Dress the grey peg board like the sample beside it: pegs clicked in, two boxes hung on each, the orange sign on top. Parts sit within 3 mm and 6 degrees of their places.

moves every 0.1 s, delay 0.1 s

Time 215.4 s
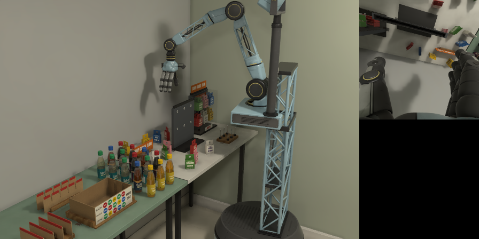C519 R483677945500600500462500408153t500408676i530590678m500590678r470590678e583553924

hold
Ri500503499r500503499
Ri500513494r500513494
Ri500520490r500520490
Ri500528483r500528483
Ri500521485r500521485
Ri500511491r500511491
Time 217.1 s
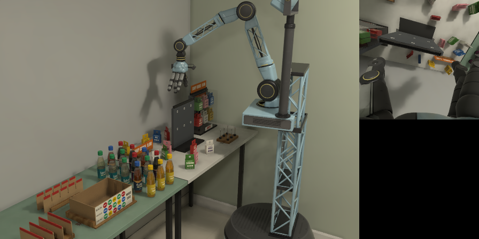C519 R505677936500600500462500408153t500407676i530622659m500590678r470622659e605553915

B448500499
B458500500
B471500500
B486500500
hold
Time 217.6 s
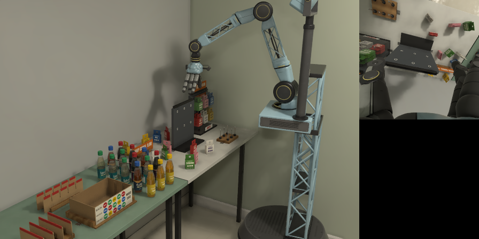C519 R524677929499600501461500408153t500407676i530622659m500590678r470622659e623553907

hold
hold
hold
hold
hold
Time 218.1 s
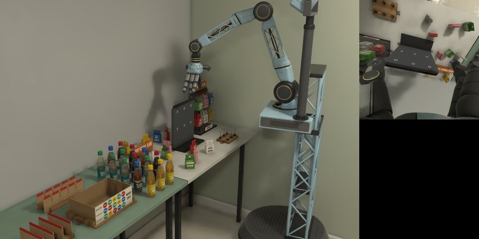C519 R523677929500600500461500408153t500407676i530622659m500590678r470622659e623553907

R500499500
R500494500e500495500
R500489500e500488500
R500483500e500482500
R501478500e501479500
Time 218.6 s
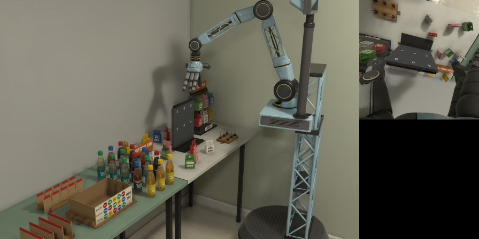C519 R523673929500600500461500408153t500407676i530622659m500590678r470622659e623549907

R500473500e502478499
R500474500e502478499
R500477500e501479500
R500481500e499480500
R501481501e499480500
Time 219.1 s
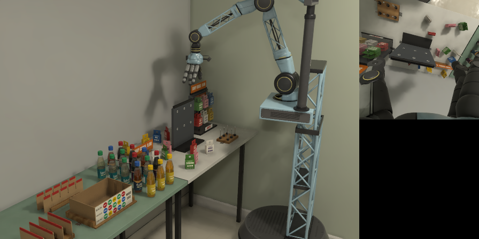C519 R523660929500600500461500408153t500407676i530622659m500590678r470622659e624538907

R501480500e500479500
R500478500e500479500
R500480500e499479500
R500479500e500479500
R500480500e500479500
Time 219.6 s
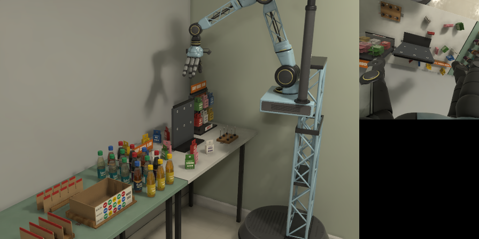C519 R523649929500600500461500408153t500407676i530622659m500590678r470622659e624526907

R500479500e500479500
R500480500e500479501
R500479500e500479500
R500480500e500479500
R500483500e499480501
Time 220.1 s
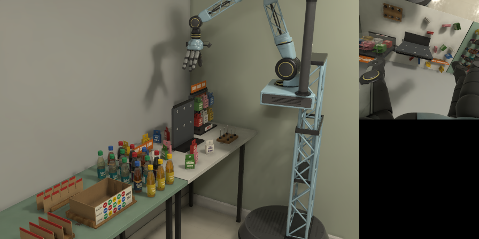C519 R523639929500600500461500408153t500407676i530622659m500590678r470622659e624518907

R500488500e497483501
hold
hold
hold
hold
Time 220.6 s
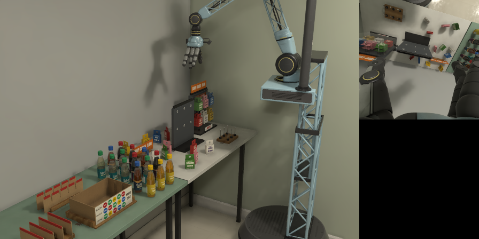C519 R523635929500600500461500408153t500407676i530622659m500590678r470622659e623511907

hold
R502502501500503500500t500501500i500502498m500499500r500502498
R505506503500506500500t500505500m500495500
R509511505500511501500t500508500m500492500
R511515506500515501500t500510500i500503497m500490500r500503497
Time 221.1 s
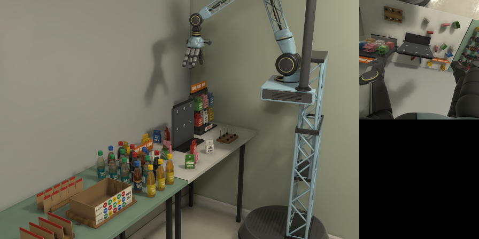C519 R525637930499600501453500412149t500412676i530621660m500585679r470621660e623511907

R513518507500518501500t500510499m500490499
R514519508501518501500t500509499m500490499
R514519508501519501500t500507500m500490500
R514518508500519501500t500506500m500490500
R514519508500519501500t500507500m500489500
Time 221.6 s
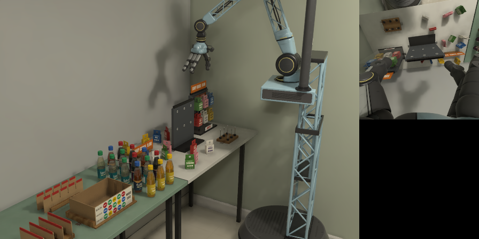C519 R532648934498600501426499433121t500425676i530621660m500569678r470621660e624511907

R514519508501519501500t500507500m500489500
R514519507501518501500t500508500m500489500
R514519507501518501500t500508499m500489500
R514519508501519501500t500508500m500489500
R514519508501519501500t500509500m500488500
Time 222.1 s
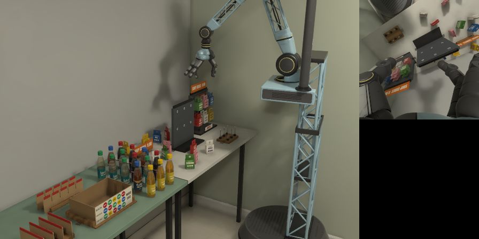C519 R539658938497600504407498462093t500436676i530621660m500552678r470621661e622511907

R514519507501519501500t500509500m500488500
R514519507501519501500t500510500m500488500
R513519508501518500500t500509500m500488500
R514519508501518500500t500509500m500488500
R514519508501519501500t500510500m500488500
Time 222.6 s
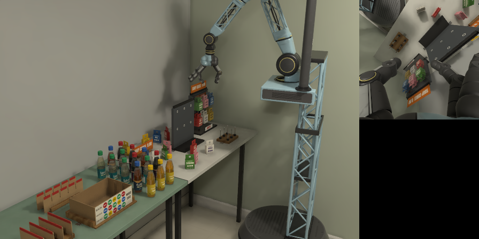C519 R547669942497600506400497497063t500448676i530621660m500534678r470621660e619513908

R514519507501519501500t500511500m500489500
R514519507501519500500t500512500m500489500
R513519508501518500500t500512500m500495500
R513519508502518500500t500512500m500495500
R514519508502519500500t500512500
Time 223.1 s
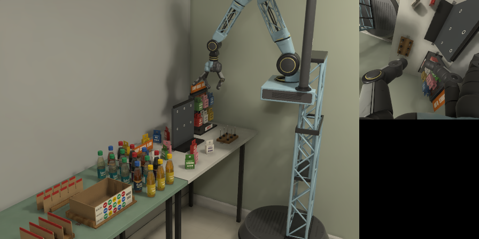C519 R554679946499600509405496531035t500464676i530621660m500521678r470621660e612515908

R514519507502519500500t500512500m500498500
R513519508501518500500t500502499m500498499
R513519508501518500500t500507498i500502498m500488496r500502498
R513520508502519500500t500502500i500504496m500501500r500504496
R512520509502519500500t500504500m500503501
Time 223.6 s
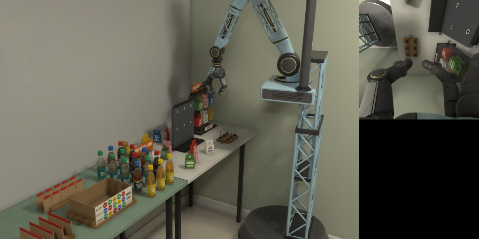C519 R561690951502599511422495562016t500474675i530620661m500513676r470620661e603520908

R510520509501519500500t500503501
R509520511501519500500t500503499i500504496m500496499r500504496
R509520512501518499500t500511496i500501499m500482493r500501499
R508520512501518499500t500502500i500505496m500501500r500505496
R507520512502519500500i500505496m500507502r500505496
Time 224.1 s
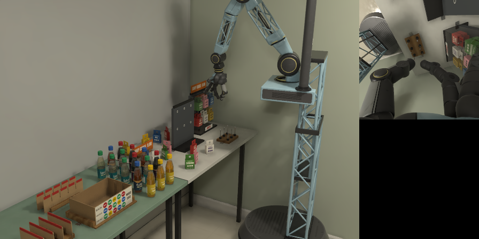C519 R566701956507599511448494585004t500482674i530619662m500508674r470619662e592527911

R508519513502519500500
R508520512501518499500i500503497r500503497
R508520512501518499500
R508520512501519499500
R508520512501519499500i500501499r500501499
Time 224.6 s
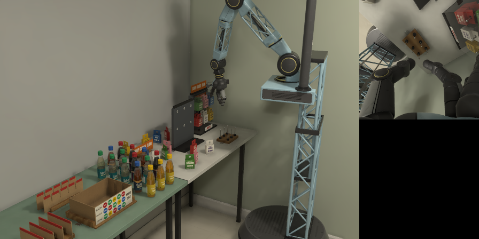C519 R570711963512599510481493598017t500479676i530624657m500519678r470624657e582536916

R508520512501519499500
R508520512501519499500
R508520512501518499500
R508520512501518499500
R508520513501519500500
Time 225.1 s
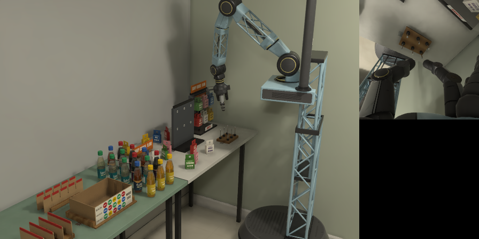C519 R575722969517598506516492598017t500479676i530624657m500519678r470624657e573547923

R508520513500519500500
R508520512500519499500
R507520512500518499500
R508520512500518499500
R508520513500519499500
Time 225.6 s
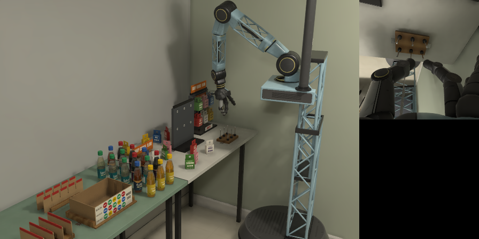C519 R579733976519598499548491587017t500479676i530625657m500519678r470624657e568558933

R509520513500519499500
R508520512500518499500
R508520512500518499500
R508519512500518499500
R507518511501517499500
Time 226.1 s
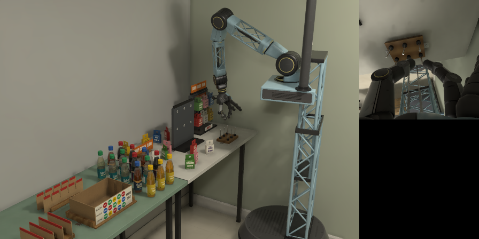C519 R584744982520598492575490565017t500479676i530625657m500519678r470625657e565570942

R505513509501513500500
R504509505500508500500
R502504503
R501501501500501500500
hold
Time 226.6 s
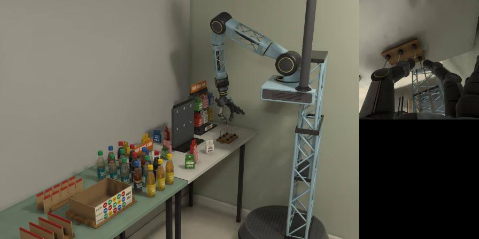C519 R585748985519598489583489554017t500479676i530625657m500519678r470625657e565575947

hold
R500505499
R499511498
R499520497
R499526496
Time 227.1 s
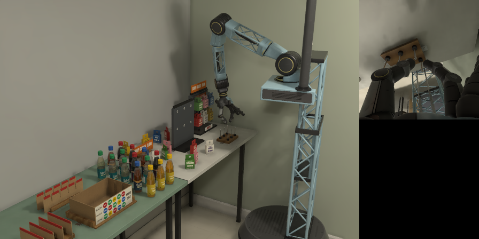C519 R585753984519598489583489554017t500479676i530625657m500519678r470625657e564578948

R499530496
R499529496
R500525496
R500519498
R499512499
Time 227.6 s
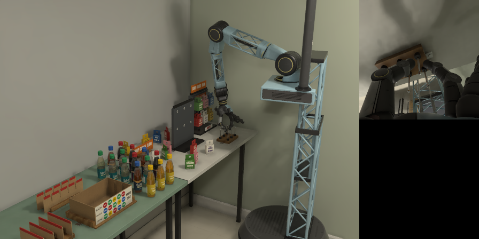C519 R585767982520597489583489554017t500479676i530625657m500519678r470625657e562590953

R500507500
hold
hold
hold
hold
R500500500t500501500m500499500
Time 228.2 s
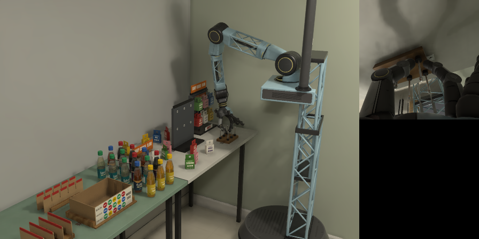C519 R585769982519598490583489554017t500479676i530625657m500519678r470625657e562591954

R500501500t500504500m500496500
hold
Rt500504500m500496500
Rt500504500m500496500
Rt500504500m500496500
Rt500504500m500496500
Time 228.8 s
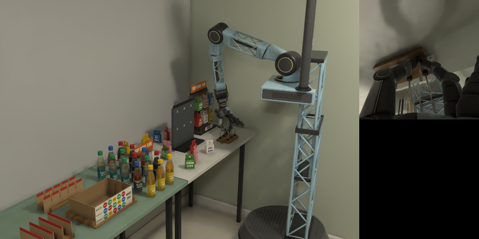C519 R585769982519598490583489554008t500483676i530625657m500514678r470625657e562592954

Rt500504500m500496500
Rt500501499m500497499
Rt500505498i500495504m500491496r500495504
Rt500509496i500493506m500485493r500493506
Rt500510496i500493506m500485493r500493506
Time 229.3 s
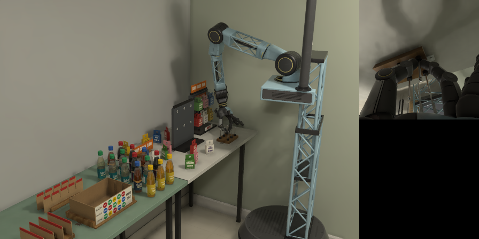C519 R585769982519598490583489554001t500487675i530621660m500510677r470621660e562592954

R500499500t500511496i500492506m500485494r500492506
R500496500i500492506r500492506
R500492500501500500500t500510496i500492506r500492506
R499485498502499500500i500492505m500485493r500492505
R496479496504499501500i500492505r500492505
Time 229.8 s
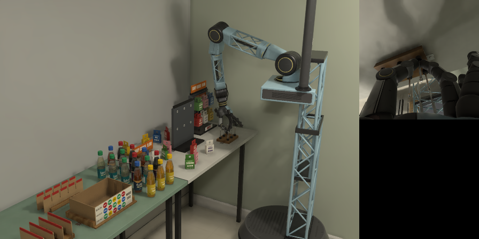C519 R585766982519598491583489554000t500488675i530609669m500511678r470609669e562588952

R491479492509499502500i500492505r500492505
R488484489513499502500i500492505r500492505
R485490486517499503500
R483493484518498503500
R484494484519498504500
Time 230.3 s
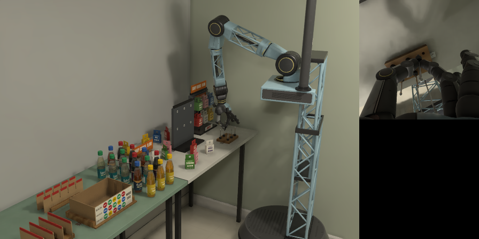C519 R578758977514598515583480552000t500488675i530599675m500510678r470599675e560578941

R483494484519497505500
R483494484518496506500
R483494484518495506500
R483495484518495507500
R483495484517494508500
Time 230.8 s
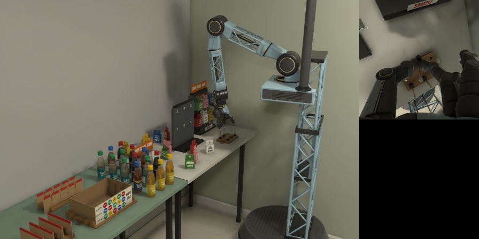C519 R569755970504590544582472550000t500488675i530599675m500510678r470599675e558577935

R482495485516493509500
R483495485515493509500
R483495485515492510500
R483496485514491511500
R483496485513491512500
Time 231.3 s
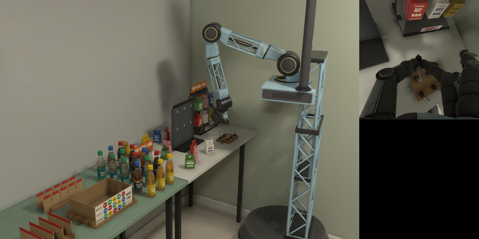C519 R558751962480571568580471553000t500488675i530599675m500510678r470599675e548589919

R483496486512490513500
R484496486511490513500
R484496487509490514500
R484496488508490515500e489535476
R484496488508490516500
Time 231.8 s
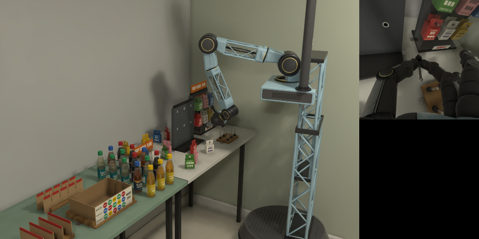C519 R549748955456552573576478561000t500488675i530599675m500510678r470599675e542601909

R484496487507489516500
R484496488506489516500
R483496490505490516500
R482497491504491516500
R482499496503493513500
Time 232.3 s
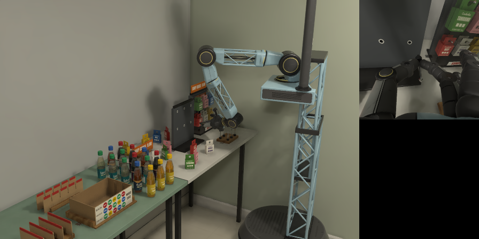C519 R538745948430526566567493574000t500488675i530599675m500510678r470599675e538622898

R482501501502495509500
R484502505501497505500
R489502506
R494501504
hold
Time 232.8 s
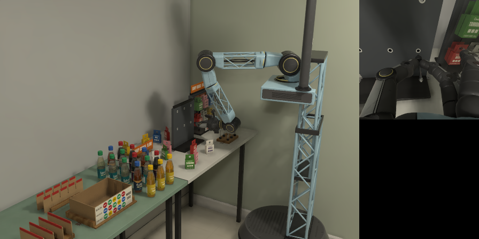C519 R531745949424519563564498577000t500488675i530599675m500510678r470599675e538626899

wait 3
R499500501
R498500502
R497500503500499500500
R496500504
R496501504
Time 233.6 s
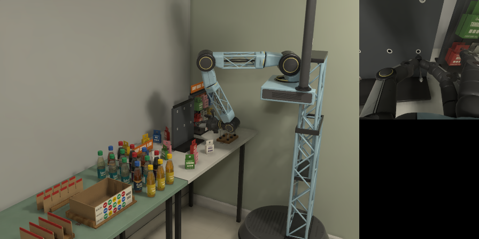C519 R530745950424519562563498578000t500488675i530599675m500510678r470599675e538626899

R496501504
R497500504499499499500
R497499504
R497500503e500498499
R496501503e500500498
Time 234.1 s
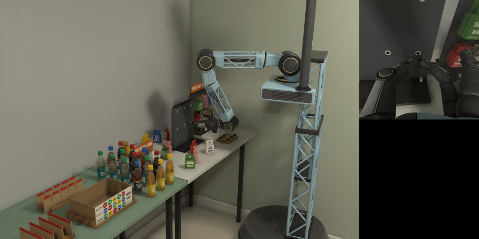C519 R528746952424520561562498578000t500488675i530599675m500510678r470599675e538625900

R496500503500499500500
R496500503
R496500503
R496500503
R496499503
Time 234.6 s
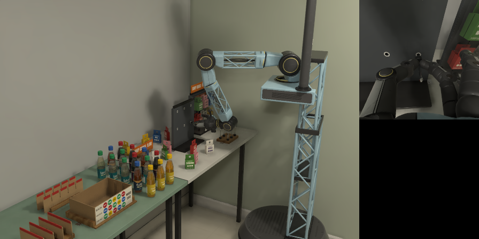C519 R526746954423520561561498579000t500488675i530599675m500510678r470599675e538625900

R495499503
R495500503
R495500503
R495500503
R495500503
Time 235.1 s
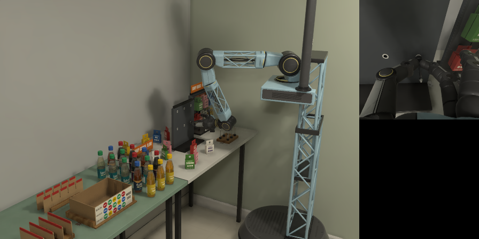C519 R525746955423520561562498579000t500488675i530599675m500511677r470599675e538624901

R494500503
R493500504
R493499504
R492499504
R491500505
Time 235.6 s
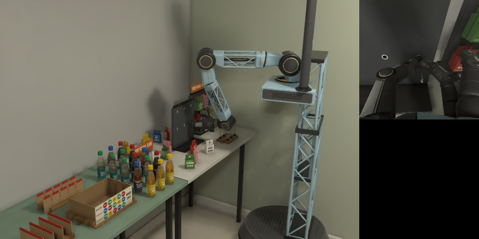C519 R524746955423520561562498579000t500488675i530599675m500511677r470599675e538624901

R491500505
R492500505
R490500506
R489500506
R499501501500500500500
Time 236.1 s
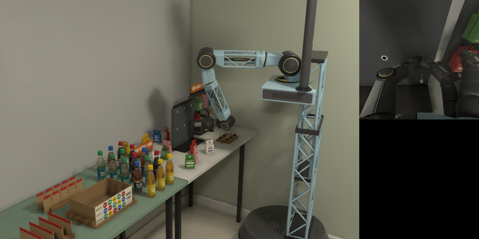C519 R523746956423520561562498579000t500488675i530599675m500511676r470599675e538623902

R499500501
hold
hold
hold
hold
R500499500500500501500
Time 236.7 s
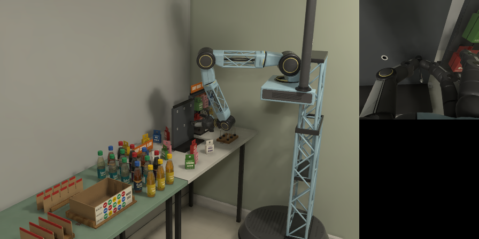C519 R523746956423520561562498579000t500488675i530599675m500511677r470599675e538623902

R501499499500501501500
R501499499
hold
R496499503
R492500505
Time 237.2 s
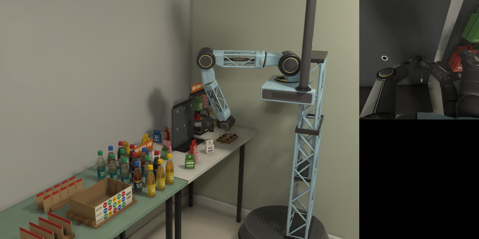C519 R523746956424520562563498578000t500488675i530599675m500511677r470599675e538623902

R491499505
R492499505
R495499504
R497499502
hold
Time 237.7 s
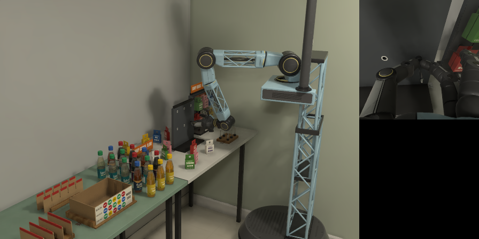C519 R523746956424520562563498578000t500488675i530599675m500511677r470599675e538623902

hold
R497499502t500504498m500492497
R498499502t500499500m500499500
Rm500501500
R499499501t500499500
R503497498t500499500m500501500
R509495495t500498500m500501500
R518493490499500499500t500494500i500502499m500505500r500502499e500498493
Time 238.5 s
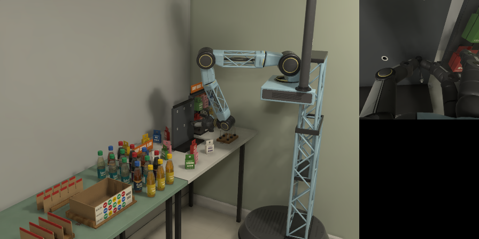C519 R523745955424520562562498578004t500486675i530599675m500513677r470599675e538623902

R525493487498499497500t500493500i500513492r500513492
R525495489497498493500t500494501i500515491m500505501r500519488
R521498496495498490500i500514491r500518487
R517501501493497487500i500511491r500511491
R516503504492497485500i500510491r500505496
